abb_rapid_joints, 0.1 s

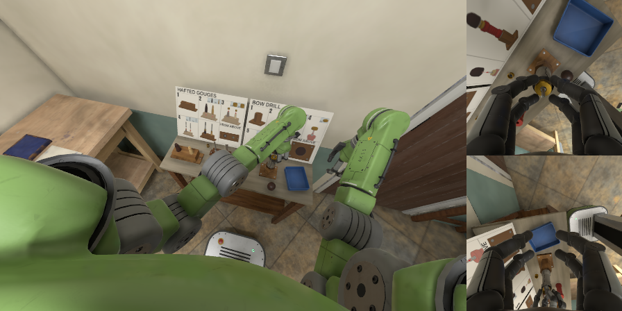R joints 17 -13 92 33 120 148 -68, 494 -320 233, 0 1 -100, -99 15 1, 36, tips 19 -25 147, 18 26 147, -18 26 147, -18 -26 147. L joints -32 18 71 6 39 -116 109, 527 -85 168, -1 0 -100, -79 -61 0, 16, tips 18 16 147, 18 -16 147, -18 -16 147, -18 16 147. Torso joints 795. Base. Camera 101 15 807, 51 13 -85, 24 -97 0
T_ROB_R: MoveAbsJ [16.5,-12.7,92.3,33.1,119.8,148.5,-68.1], vmax, fine, tool0;
T_ROB_R: g_MoveTo 35.5;
T_ROB_R: Set_thumb [19.0,-25.3,146.9];
T_ROB_R: Set_index [18.4,26.2,146.6];
T_ROB_R: Set_middle [-18.4,25.9,146.7];
T_ROB_R: Set_ring [-18.4,-25.6,146.6];
T_ROB_L: MoveAbsJ [-32.3,17.5,71.0,6.1,39.0,-116.3,108.6], vmax, fine, tool0;
T_ROB_L: g_MoveTo 15.8;
T_ROB_L: Set_thumb [18.5,15.5,146.6];
T_ROB_L: Set_index [18.4,-16.2,147.1];
T_ROB_L: Set_middle [-18.4,-15.9,146.8];
T_ROB_L: Set_ring [-18.4,16.0,146.5];
Set_torso [795.0];
Set_base [0.0,0.0,0.0];

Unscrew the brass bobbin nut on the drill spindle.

T_ROB_R: g_MoveTo 35.4;
T_ROB_R: Set_thumb [18.9,-25.5,146.9];
T_ROB_R: Set_index [18.4,26.4,146.5];
T_ROB_R: Set_middle [-18.4,26.2,146.8];
T_ROB_R: Set_ring [-18.4,-25.5,146.6];
T_ROB_L: MoveAbsJ [-32.3,17.1,68.7,10.5,40.3,-119.0,81.1], vmax, fine, tool0;
T_ROB_L: g_MoveTo 15.7;
T_ROB_L: Set_thumb [18.4,15.9,146.7];
T_ROB_L: Set_index [18.4,-16.3,146.9];
T_ROB_L: Set_middle [-18.4,-16.2,146.8];
T_ROB_L: Set_ring [-18.4,15.9,146.3];
